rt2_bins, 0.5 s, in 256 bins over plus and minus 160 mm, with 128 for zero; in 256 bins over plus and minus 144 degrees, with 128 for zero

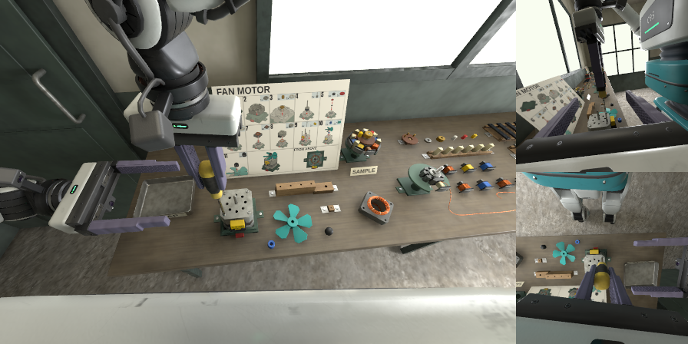R 337 83 1061, -1 0 -100, 9 100 0, 28. L 330 174 1038, 8 -100 -5, -100 -8 0, 112. Base. Head -1 54. Camera 143 -1 1354, 59 -1 -81, -2 -100 0

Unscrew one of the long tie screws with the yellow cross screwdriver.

0 128 127 123 128 128 137 255 128 128 128 128 128 128 31 128 128 128 128 128
